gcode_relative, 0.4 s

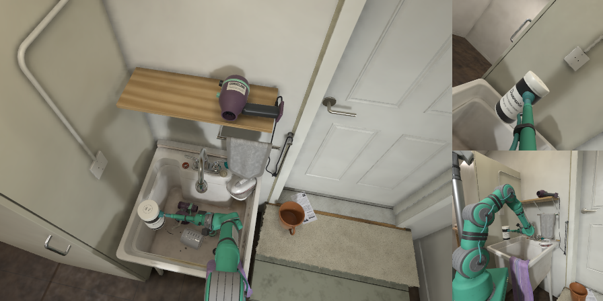R 149 593 502, -72 68 -12, 32 49 81, 0. Camera 155 113 1661, 30 43 -85, 83 -56 1

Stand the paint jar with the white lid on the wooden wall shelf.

G91 G1 X19.9 Y6.3 Z93.1 A0.4 B0.3 C-7.6 S0.0
